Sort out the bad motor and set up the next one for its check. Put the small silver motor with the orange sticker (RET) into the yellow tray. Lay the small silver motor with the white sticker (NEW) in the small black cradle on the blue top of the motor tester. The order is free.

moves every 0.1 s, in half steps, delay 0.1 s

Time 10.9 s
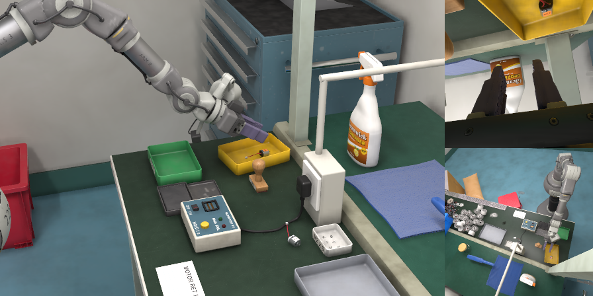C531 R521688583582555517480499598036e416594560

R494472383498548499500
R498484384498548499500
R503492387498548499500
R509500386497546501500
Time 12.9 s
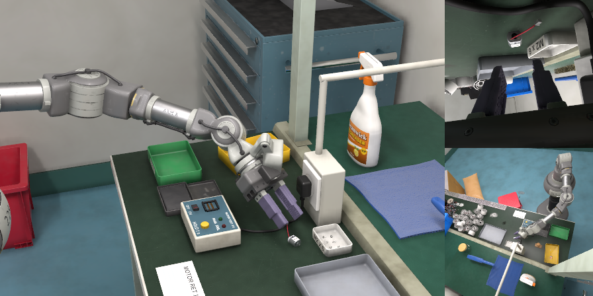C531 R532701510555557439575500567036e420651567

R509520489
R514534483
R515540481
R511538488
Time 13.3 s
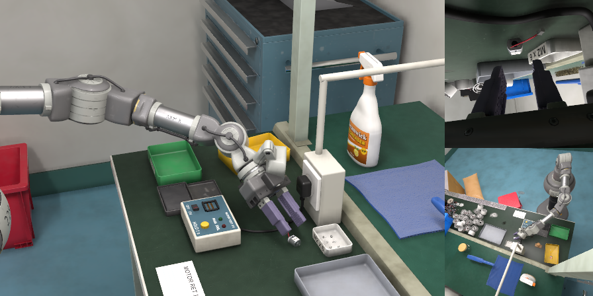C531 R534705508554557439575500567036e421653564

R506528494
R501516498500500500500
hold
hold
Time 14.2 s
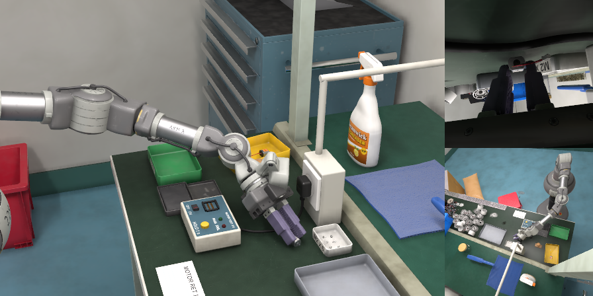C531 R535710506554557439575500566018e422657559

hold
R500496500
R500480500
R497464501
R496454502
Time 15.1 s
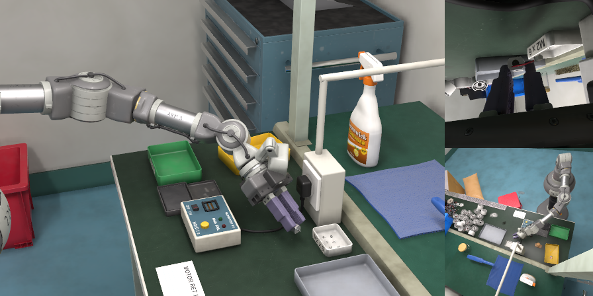C531 R534702507554557439575500566018e422651563

hold
R500498500
R497498501
R489490505501494498500
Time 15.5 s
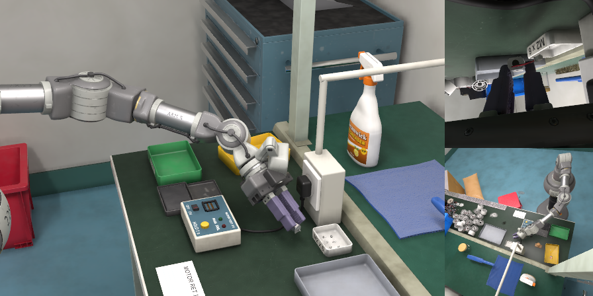C531 R534701507554557439575500566018e422651563

R482480509499484497500e481472543
R466468516499474497500
R456462519497466498500
R450468517498466499500
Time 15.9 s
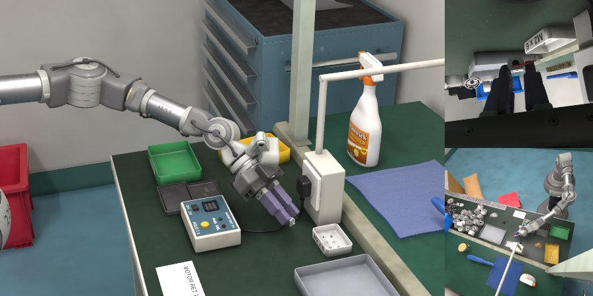C531 R531697509562556446566499575018e419645570

R450476514497470501500
R453480517499472502500
R452476526499466502500
R451474534500460500500
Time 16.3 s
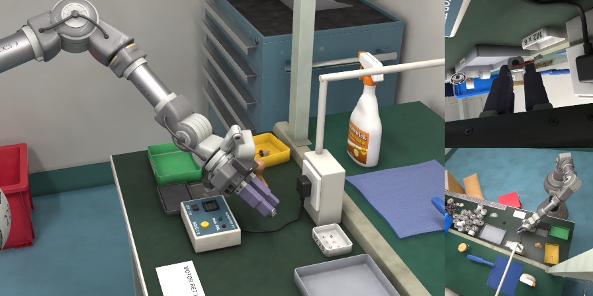C531 R521693512572555457550501586018e419610566

R447480537503454499500
R443490534504454501500
R441498531503454502500
R440502529503454502500
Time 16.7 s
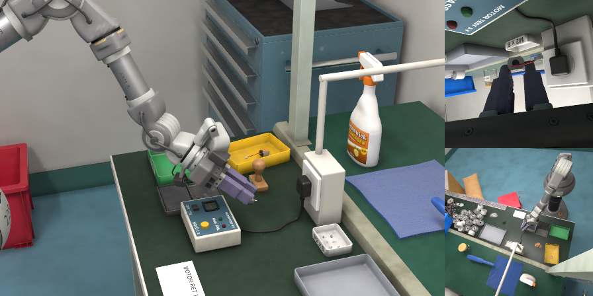C531 R510690519581554479525501597018e419588545

R441506528502456504500
R440510525502456504500
R438512524501458503500
R440512522501460503500
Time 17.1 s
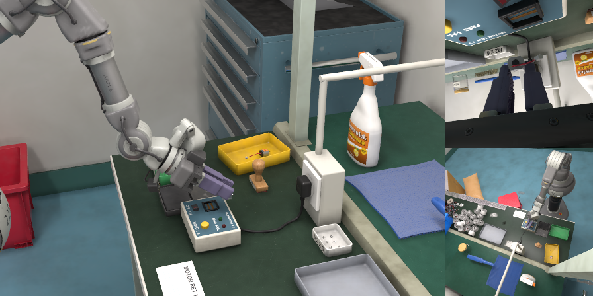C531 R499691525583556503496501600018e418580532

R453510517502468504500
R467508509502476504500
R483506501
hold
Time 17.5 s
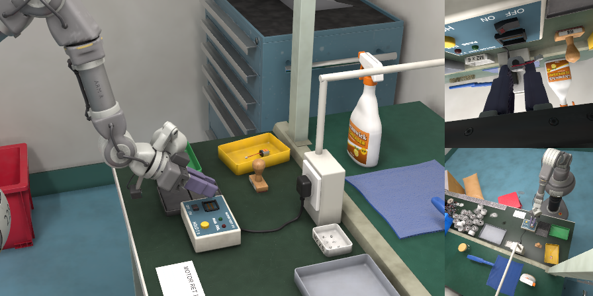C531 R490692529580556519477500597018e417578525

hold
R501502498
hold
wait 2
R503510499500498500500
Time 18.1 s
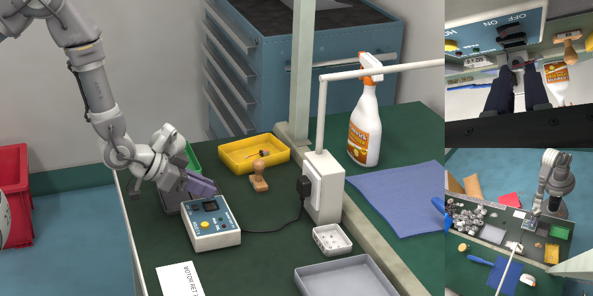C531 R490692528580557520476499597018e418579524

R506520499500496500500
R506524499
R503522499
R500518500
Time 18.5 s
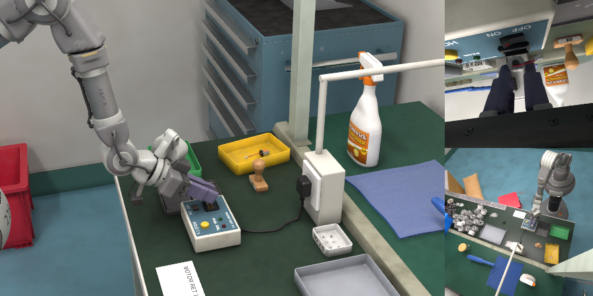C531 R491696528579557521475499597018e420581523

R500516500
hold
hold
hold
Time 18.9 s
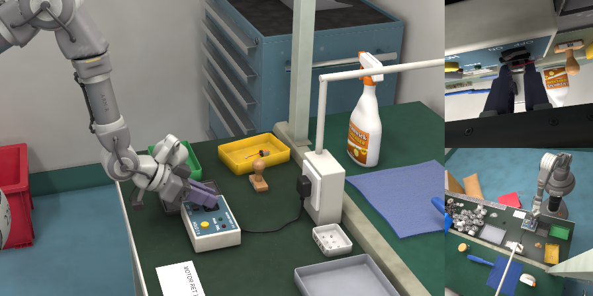C531 R491699528579557521475499597018e421584523

hold
hold
R500500500500500500518
hold
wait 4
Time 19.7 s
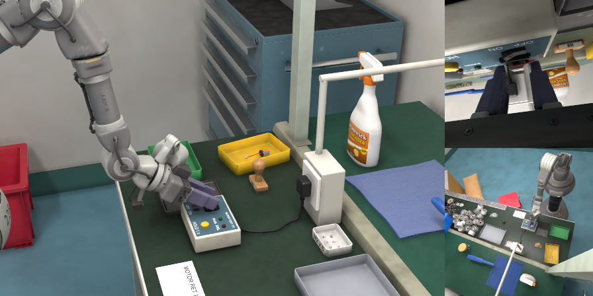C531 R491699528579557521475499597036e421584523

R498488499
R498470499
R488448497500500500511
R469430492
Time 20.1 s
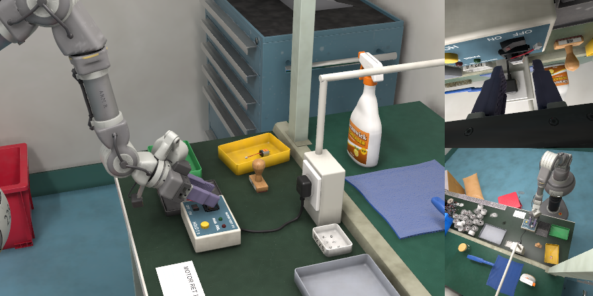C531 R491695528580557521475499597045e420582523

R451420487500500500516
R439422483
R441434485500498500507
R453452488e452454497
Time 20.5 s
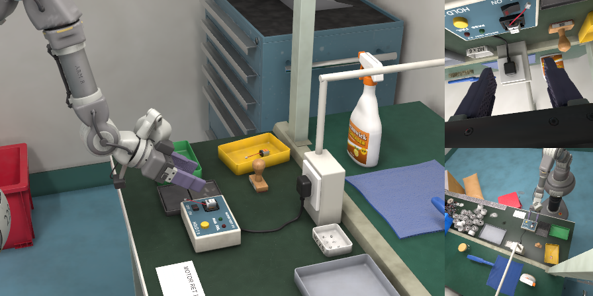C531 R482681526580557521475500597070e410569521

R469470492e468472501
Re486486503
R496496499
hold
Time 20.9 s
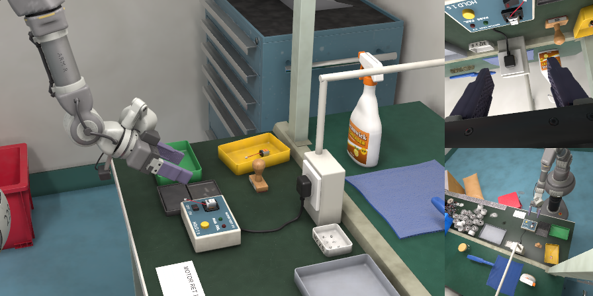C531 R477676524579557522474500597070e403563520

hold
hold
hold
hold
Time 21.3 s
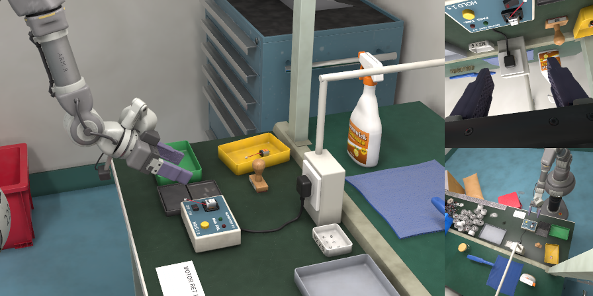C531 R477676525579557522474500597070e403563520

hold
hold
hold
hold
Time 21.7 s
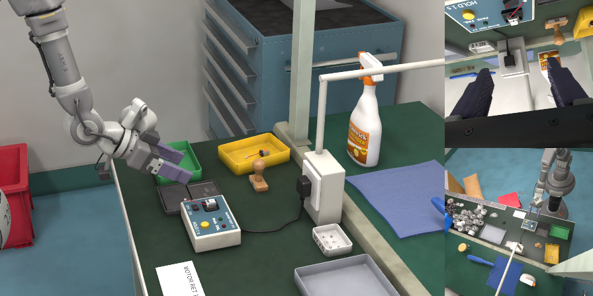C531 R477676525579557522474500597070e403563520

done
